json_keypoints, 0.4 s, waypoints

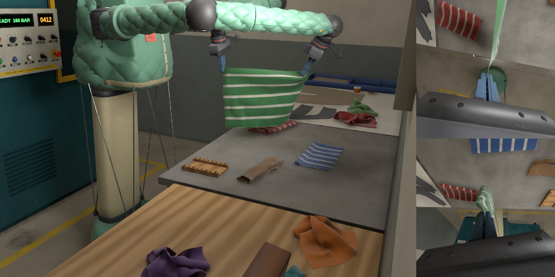R 874 50 1140, -45 14 -88, 15 -96 -22, 2. L 504 32 1120, 6 21 -98, 0 -98 -21, 2. Base. Camera 1350 -1549 1393, -47 82 -32, 86 51 2
{"right": {"points": [928.4, 33.8, 1245.5, 872.7, 60.5, 1142.1, 876.0, 39.5, 1137.2]}, "left": {"points": [497.0, 7.1, 1237.4, 504.4, 21.8, 1118.1, 504.4, 43.1, 1122.7]}, "base": [0.0, 0.0, 0.000]}

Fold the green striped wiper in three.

{"right": {"points": [934.3, 37.2, 1230.6, 876.1, 68.2, 1129.8, 877.3, 48.8, 1125.1]}, "left": {"points": [497.4, 6.8, 1240.2, 500.4, 26.3, 1121.4, 499.2, 45.7, 1126.3]}}
